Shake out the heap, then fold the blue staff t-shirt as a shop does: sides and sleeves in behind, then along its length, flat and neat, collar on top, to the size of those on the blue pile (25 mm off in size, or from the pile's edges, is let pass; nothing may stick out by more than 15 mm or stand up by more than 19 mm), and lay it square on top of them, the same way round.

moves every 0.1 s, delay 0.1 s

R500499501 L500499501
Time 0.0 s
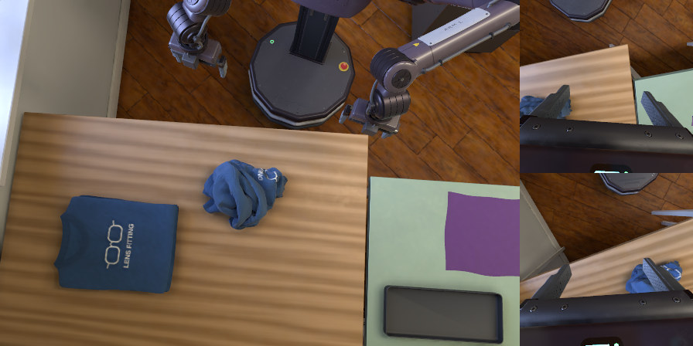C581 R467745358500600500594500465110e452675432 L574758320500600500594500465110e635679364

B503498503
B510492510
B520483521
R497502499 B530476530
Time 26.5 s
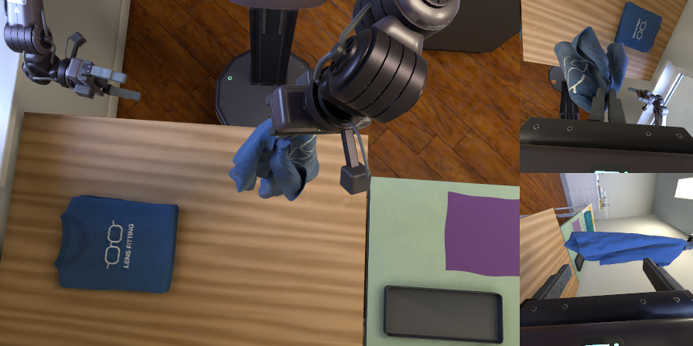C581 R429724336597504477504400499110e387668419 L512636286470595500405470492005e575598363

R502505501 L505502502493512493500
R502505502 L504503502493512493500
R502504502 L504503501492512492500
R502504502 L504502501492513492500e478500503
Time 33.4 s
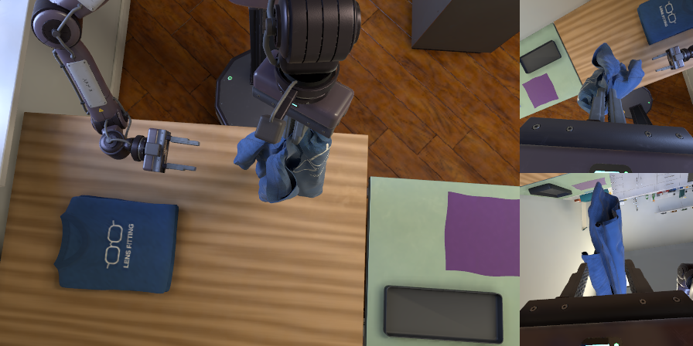C581 R464753299599496485514492599055e398694363 L515639285499597475417513554004e559595376

R506502496494500501500
R503500500
hold
hold
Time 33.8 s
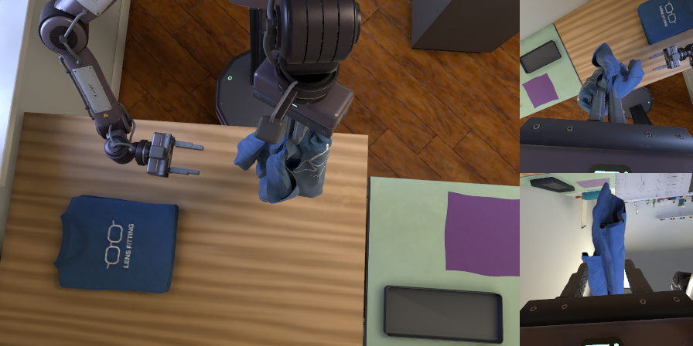C581 R466754297599496485515500599055e401696361 L515639285499597475417513554004e559595376

hold
hold
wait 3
R507500499500499500481
R513502495499498499500
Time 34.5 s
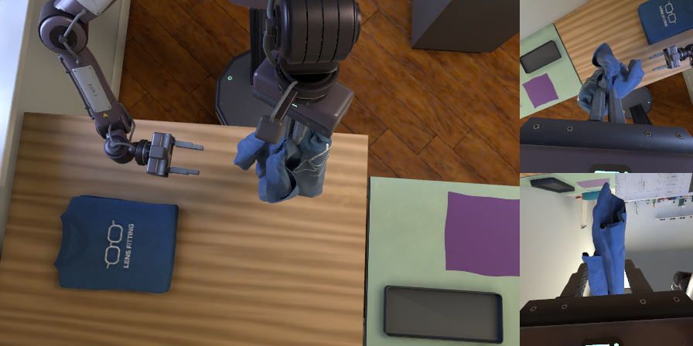C581 R466754297599496485515499599055e401696361 L515639285499597475417513554004e559595376

R520504492499497498500e519521490
R525505491500496497500e524524489
R526504491500496497500
R526503492500496497500
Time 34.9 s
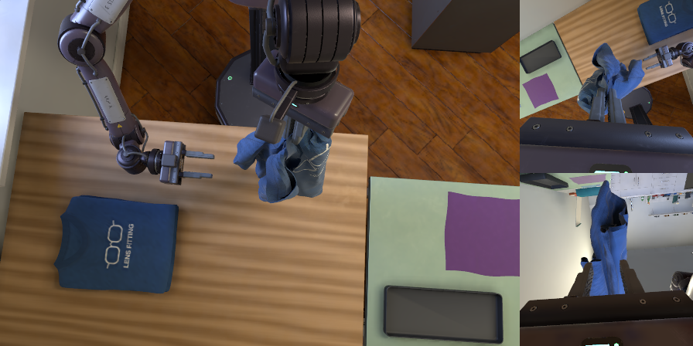C581 R474756294599493490510500600040e408703357 L515639285499597475417513554004e559595376

R526502493500495497500
R526501495499495497500
R526500496499496497500
R527499497500496498500
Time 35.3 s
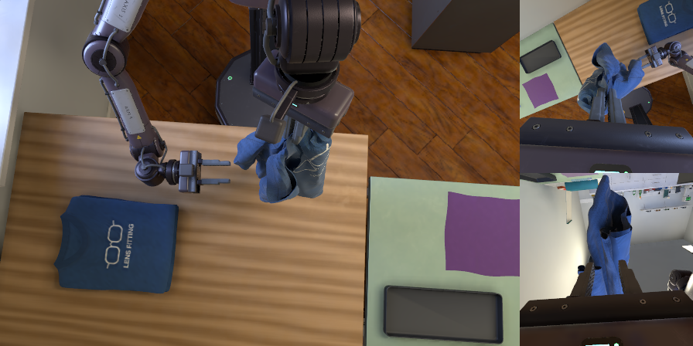C581 R486758290599487498502500600036e417712354 L515639285499597475417513554004e559595376

R527499498500496498500
R527498499499496497500
R527498500
R527497501e515502492
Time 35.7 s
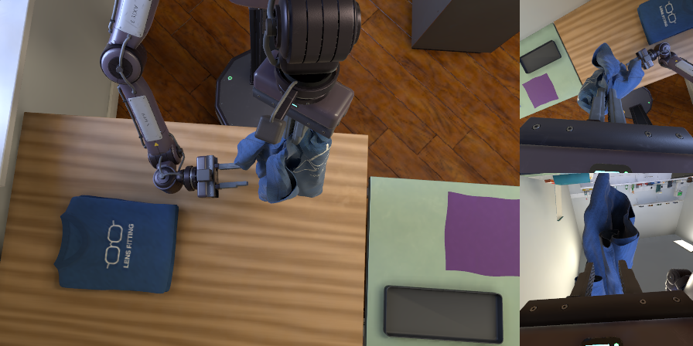C581 R496757288598483504496500600036e426716352 L515639285499597475417513554004e559595376

R527495502
R526493502
R522494503
R516495503
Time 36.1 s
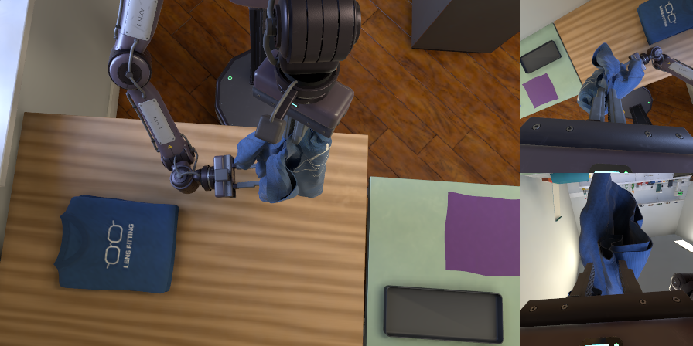C581 R509756288598483505496501600036e430715348 L515639285499597475417513554004e558595376

R508497503
R503498502
hold
hold
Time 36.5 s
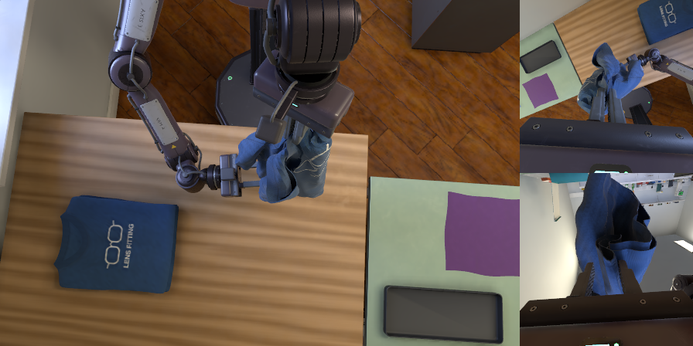C581 R512755289598483504496501600036e431713346 L515639285499597475417513554004e558595376

hold
hold
hold
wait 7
R503499503
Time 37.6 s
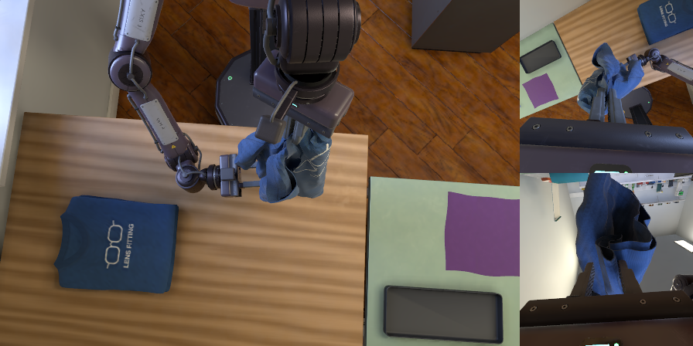C581 R512755289598483504496501600036e431713346 L515639285499597475417513554004e558595376

R506499503
R507499503
R506500503501499500500
R504499503
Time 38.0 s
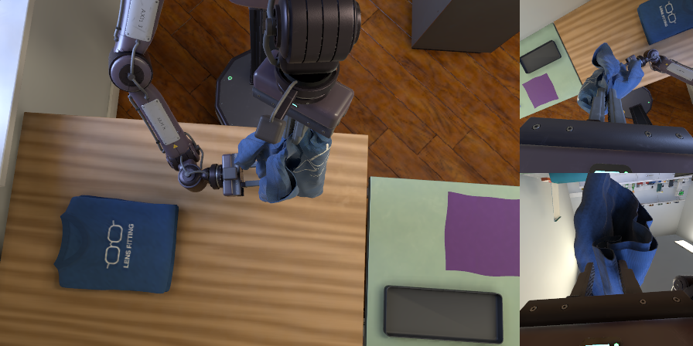C581 R514755289598483504496500600036e431713346 L515639285499597475417513554004e558595376

R502499502500500500500
hold
R501499502
hold
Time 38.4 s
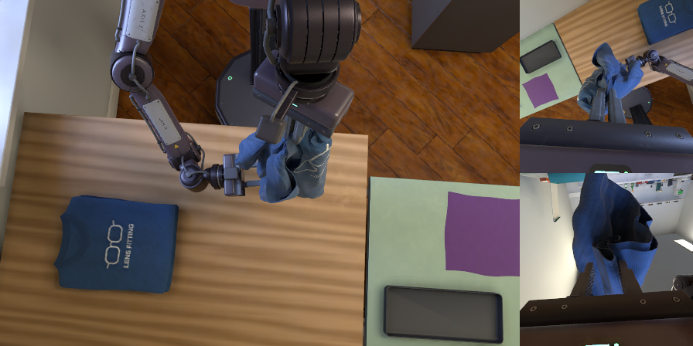C581 R514755289598483505495500600036e431713346 L515639285499597475417513554004e558595376

hold
hold
R501499502
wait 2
R501499502500500500464
hold
R501498502
hold
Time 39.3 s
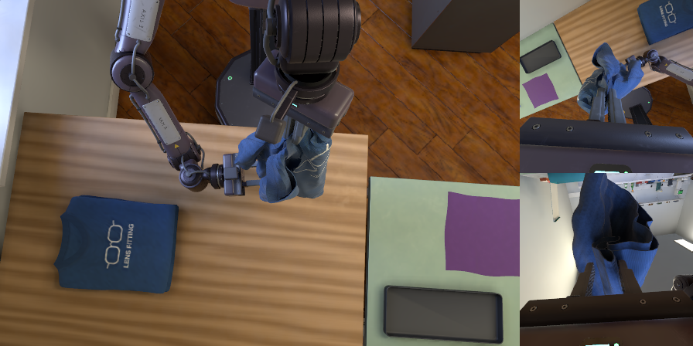C581 R514756290598483505495500600029e431713346 L515639285499597475417513554004e558595376

hold
hold
hold
hold
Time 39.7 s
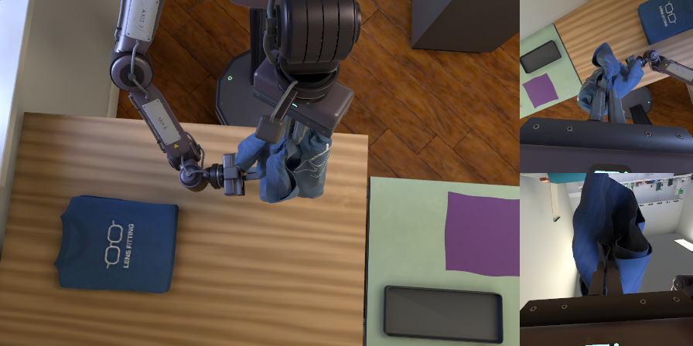C581 R514755290598483505495500600003e431713346 L515639285499597475417513554004e558595376

hold
hold
hold
hold
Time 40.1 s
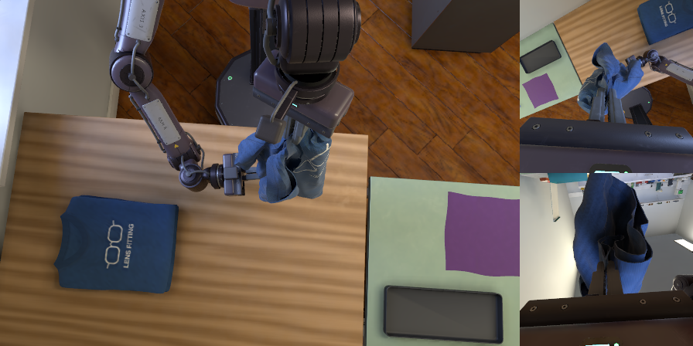C581 R514755290598483505495500600003e431713346 L515639285499597475417513554004e558595376

hold
hold
hold
hold
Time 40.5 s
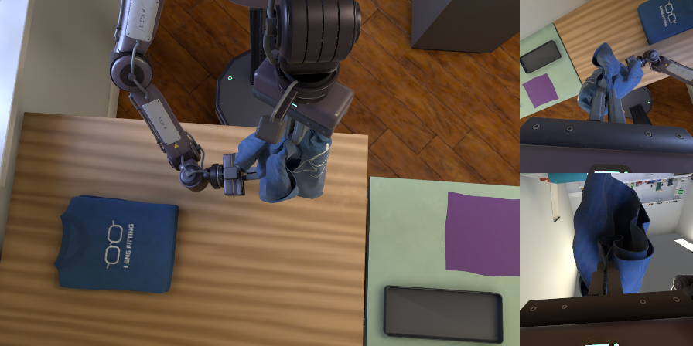C581 R514755290598483505495500600003e431713346 L515639285499597475417513554004e558595376

hold
hold
hold
hold
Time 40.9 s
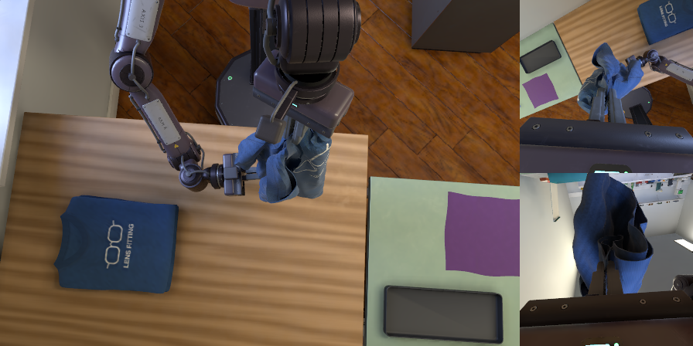C581 R514755290598483505495500600003e431713346 L515639285499597475417513554004e558595376

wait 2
R499496501500500501500 L503502502500497502500
R495493502500501503500 L506505502501494504500
R492490502499501505500 L509509502503490505500e511502484
R490488501499501506500 L510512502504488506500e514504479
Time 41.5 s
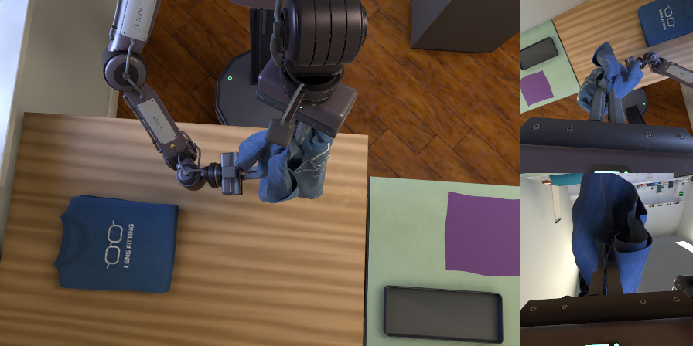C581 R512754290599486504496499600003e428710345 L517641285497597476413509548004e561595375

R489487501500501506500 L510513501504487507500e519505480
R489487502500502506500 L511513502504486507500e521506480
R489487502500502506500 L511514503505486507500e523507479
R489487502500501507500e483473500 L511514503505487507500e524509479
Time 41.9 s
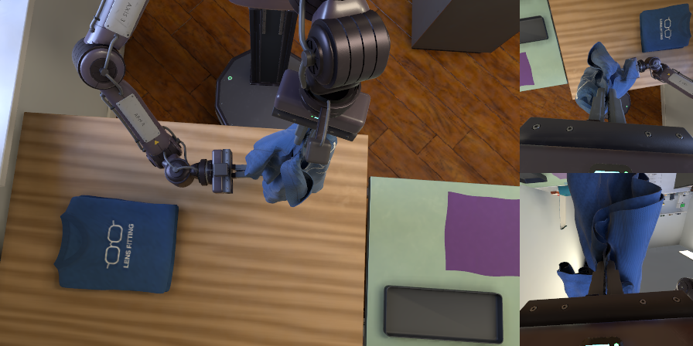C581 R507748290600495501499500600003e420696341 L521647285491598481404496529004e570596367

R490487502500501507500e482474504 L510514502504487507500e525512479
R490486502500501506500e483476505 L510514501504486508500
R490485502500501506500e484477507 L510515501504486508500
R491485502500501506500e485478508 L510515502504487507500
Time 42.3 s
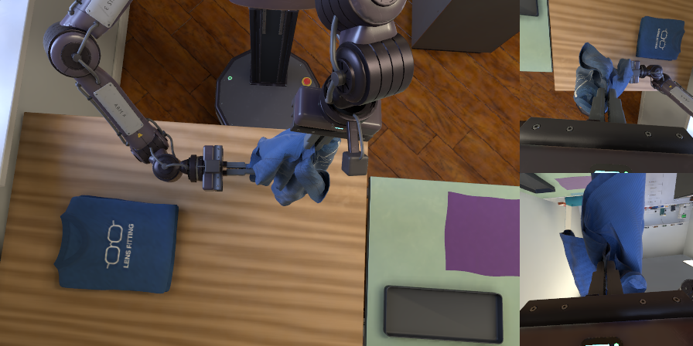C581 R502743290600504499501499600003e411684343 L525654285483597484402484508004e582600359

R492486502500501506500e487480508 L510515502504487507500
R492486502500501507500e487482511 L510516502504487508500
R491485501500502507500e488482512 L509516502504487508500
R492484501500502506500e489483511 L509516501504487507500
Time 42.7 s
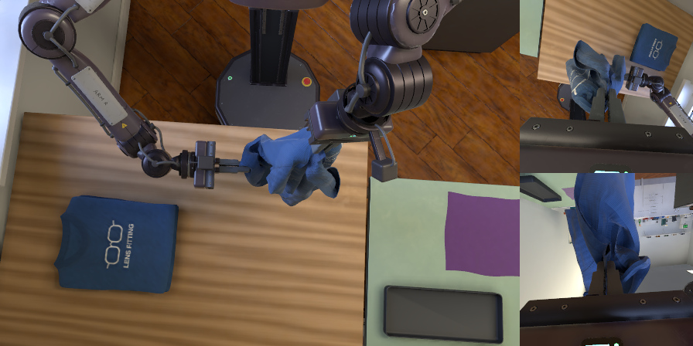C581 R498738290599513498503499600003e404674347 L528660285476596486404474489004e595606355

R493484501500501506500e490485510 L509516501504486507500
R493484501500501506500e492486511 L509516501504487507500
R493485502500501507500e491488512 L510518502505487507490
R494484502500501507500e492489511 L509517502506487507500
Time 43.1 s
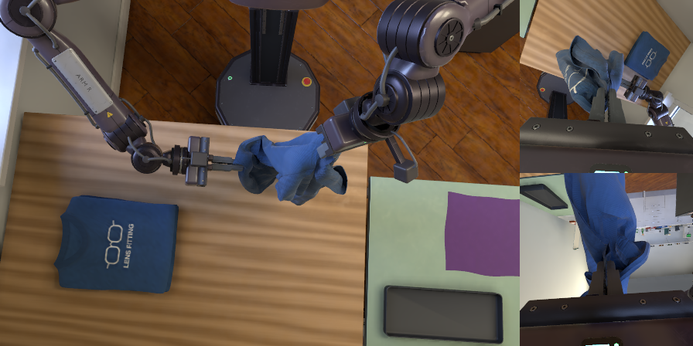C581 R494731290597522495505500600003e399666353 L532668285468594486412466468004e606614352

R494484502500500507500e494488511 L509517502508488506500
R494484502500500508500e495490509 L509518502509489506500
R494484501500500508500e496492508 L509519502510489506500
R494484502501500508500e496494508 L509519503510489506500
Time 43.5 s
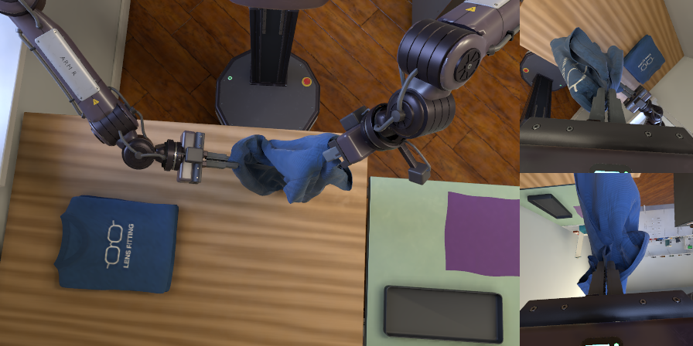C581 R491723290594535494506500600003e395661359 L536678285461591491425462446004e614621350

R494483502501500508500e497493507 L509519503509489505500
R494482502500500508500e500492504 L509519503509489505500
R495482503500499508500 L509519503510489506500
R494482502501500508500 L509520503510489506500
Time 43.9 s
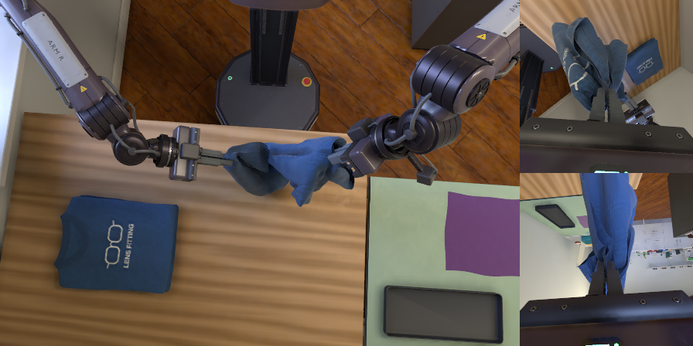C581 R488716291589546494506500600003e393657364 L540687286454589497439466429004e620629349

R495482502501500508500 L508521503510489506500
R495482502500500508500 L508521503510489505500
R495482503500500508500 L509521503510489505500
R495481503501500508500 L508521503509489506500
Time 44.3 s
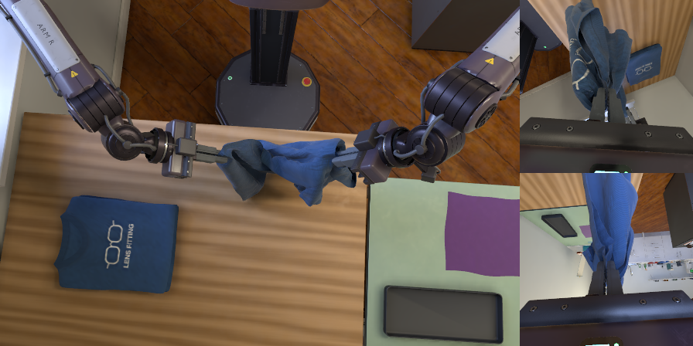C581 R485709291582557495506501600003e393651366 L543696287446584502455474415004e625637349

R495481503501499508500 L508522503509488506500
R496481502500499508500 L508522503510488506500
R496481502500500508500 L508522503510489506500
R496480502501500508500 L508522503510489505500e506512503
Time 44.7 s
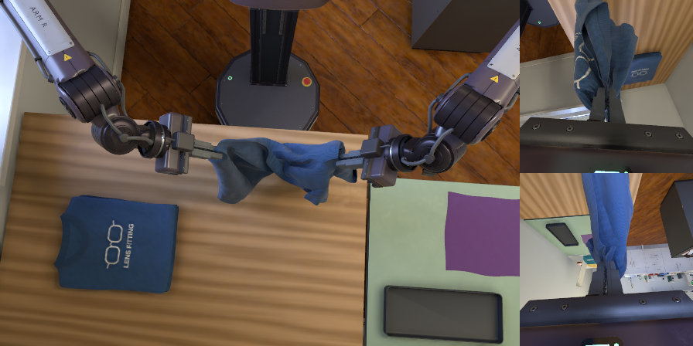C581 R483700291575566495505501600003e395645366 L547707287438578504473484405004e631646351

R496480503501500507500 L508522503509489505500
R496480503500500507500 L507522503509489505500
R497483503500500506500 L506518502508491505500
R498488502500500505500 L505513501505494503500
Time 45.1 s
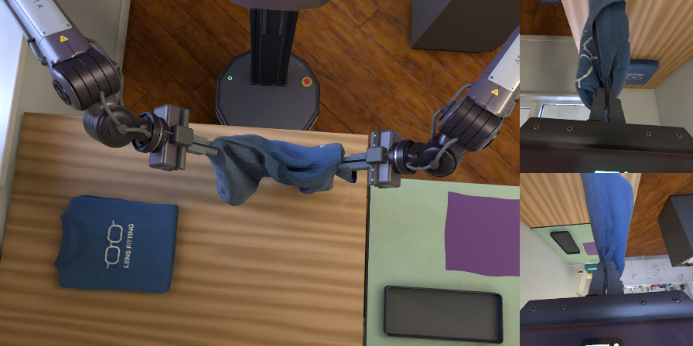C581 R481692292567574496506501600003e397638367 L550717288432573505490497401004e634653353

R499494501 L502506501502497501500
hold
L499499502500500500500
L499499502
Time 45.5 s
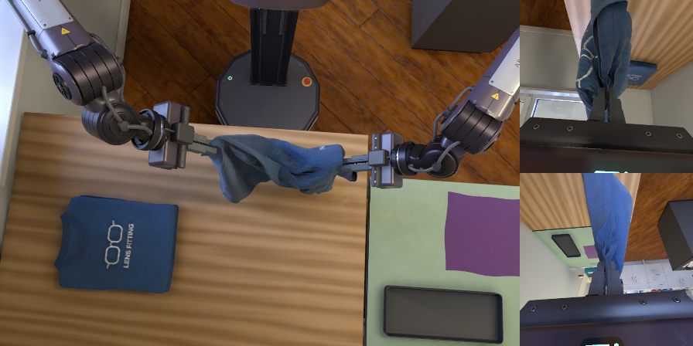C581 R481690292564577496506500600003e399636366 L551720288430571504494500400004e635655354

hold
hold
R500500502 L499499501
hold
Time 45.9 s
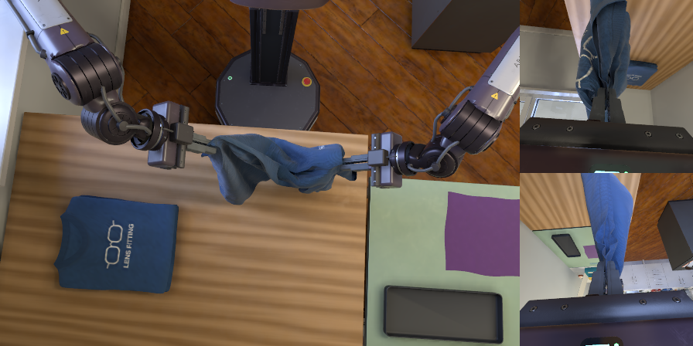C581 R481690292564577496506500600003e399636366 L551720288430571504494500400004e635656354

R499500501 L499499501
hold
hold
hold
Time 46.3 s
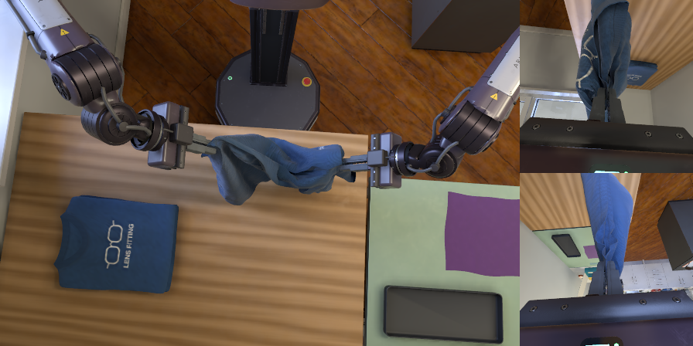C581 R481690292564577496506500600003e399636366 L551720288430571504494500400004e635655354

hold
hold
hold
hold
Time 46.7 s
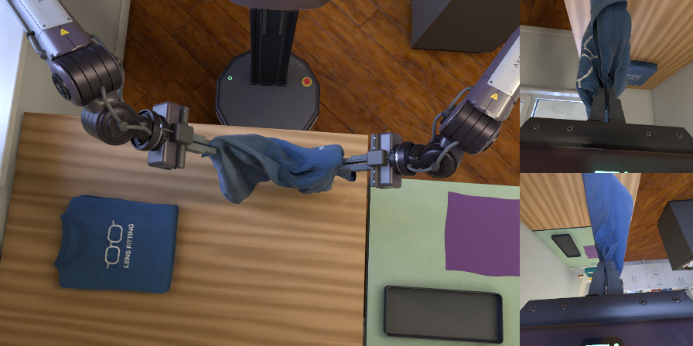C581 R481690292564577496506500600003e399636366 L551720288430571504494500400004e635655354

hold
hold
hold
hold
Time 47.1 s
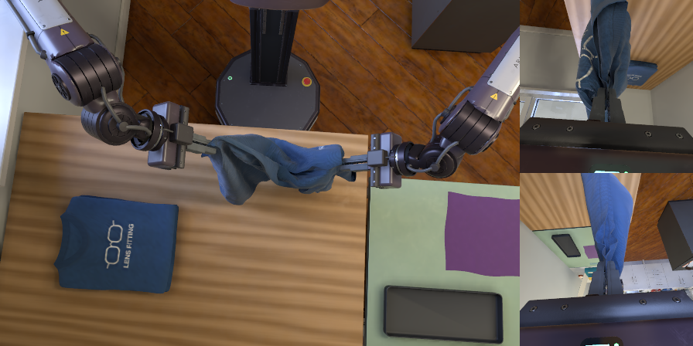C581 R481690292564577496506500600003e399636366 L551720288430571504494500400004e635655354

hold
hold
hold
hold
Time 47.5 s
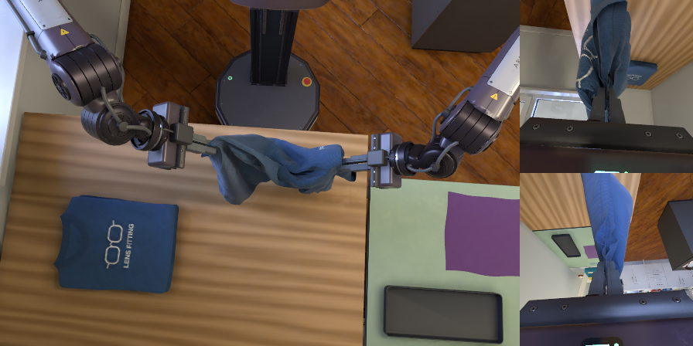C581 R481690292564577496506500600003e399636366 L551720288430571504494500400004e635655354

hold
hold
hold
hold
hold
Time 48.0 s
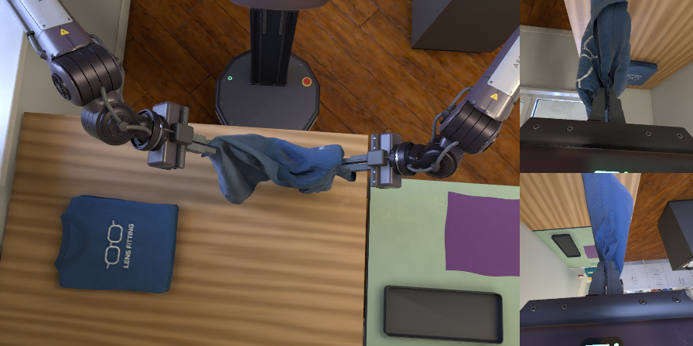C581 R481690292564577496506500600003e399636366 L551720288430571504494500400004e635655354

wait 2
L500499501500500500540
L500499501500500500540
L499499502500500500540
L499499502500500500540
L500499501500500500540
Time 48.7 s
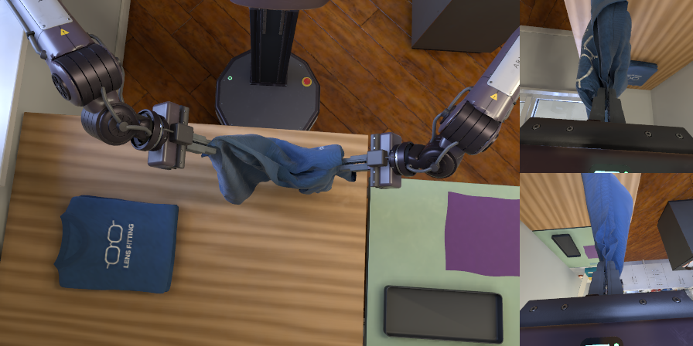C581 R481690292564577496506500600003e399636366 L551720288430571504494500400004e635655354

L500499501500500500540
L500499502500500501527
hold
hold
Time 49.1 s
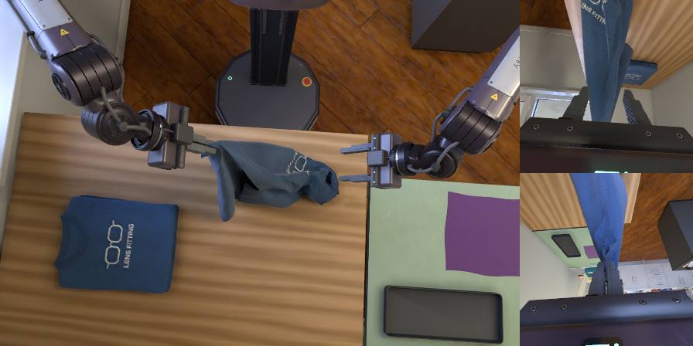C581 R481690292564577496506500600003e399636366 L551719288429571504494500400055e635656354

hold
hold
hold
hold
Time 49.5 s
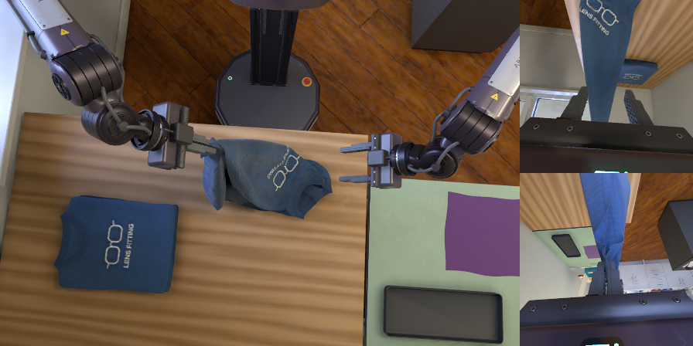C581 R481690292564577496506500600003e399636366 L551719288429571504494500400055e635656354

hold
hold
hold
R500495502498498502500 L503498501
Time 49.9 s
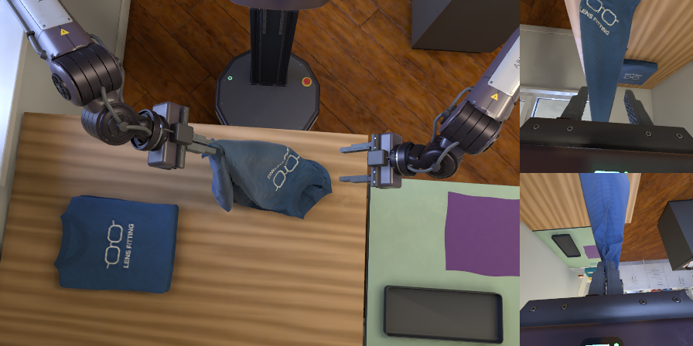C581 R481690292564577496506500600003e399636366 L551719288429571505494500400055e635656354

R500491502495496504500e507488499 L506496501500500501500
R500487501493493505500e510483500 L510494501500500503500
R501484501491491507500 L513493501500500504500
R501482501489490508500 L514492500500499505500
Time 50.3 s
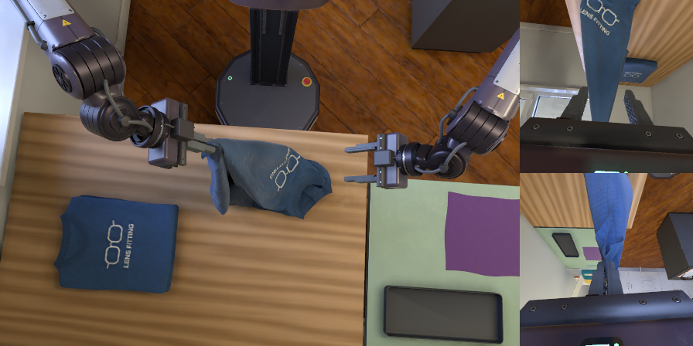C581 R481687292561579495499507600003e401631367 L553718288428569505494500400055e636656356

R500482501489490508500e511486498 L513493500500500504500
R500482501490490508500e510489496 L511494501501500504500
R500483500490490508500 L509494500500500504500
R499484500490490508500 L507495500500500504500
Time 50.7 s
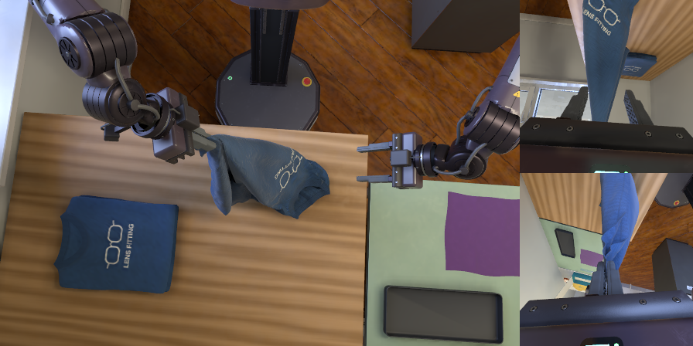C581 R481678291550586490480523595003e405625367 L560715287423563505494500400055e638657359

R499483501489489507500 L506496502500500504500
R500483501489489507500e508492499 L504497502500500504500
R500484501490489507500e508493497 L501497502500500504500
R500484500491489506500e507494498 L499499501501500504500
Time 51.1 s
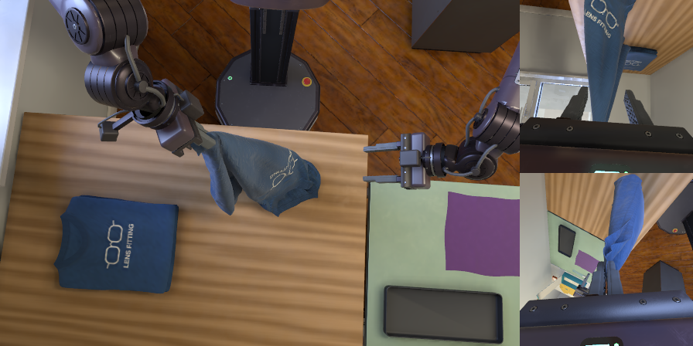C581 R481672291543589484463534587003e409620369 L562714287419559505494500400055e639658361

R501484500491488505500e506496498 L499500501501500503500
R501485501491487505500e505495500 L499500501500500503500
R501485502491487505500 L498500502500500503500
R501485502491487505500e505495500 L498502503500500503500
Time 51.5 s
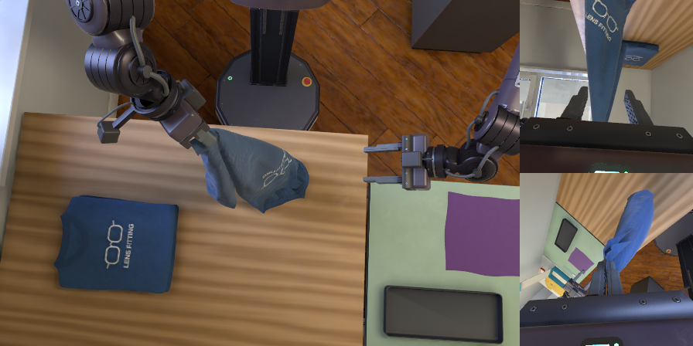C581 R482665290539590478443542571003e411617369 L562714287416554505494500400055e640659361

R501485502491487504500e503499498 L499503504500500503500
R501486502491487504500 L499503503500500503500
R501486501491487504500 L499503502500500503500
R501485501491487505500 L499504502500500504500
